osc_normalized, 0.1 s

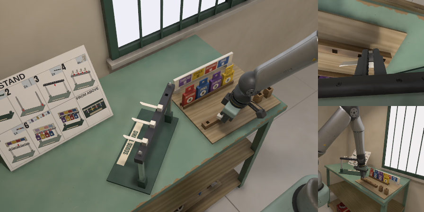R 463 -22 70, 22 7 -97, -31 95 -1, 9. Camera 25 591 980, 53 -37 -76, -58 -82 0

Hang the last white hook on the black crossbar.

[0.016, 0.054, 0.009, -0.002, 0.000, 0.162, 1.00]
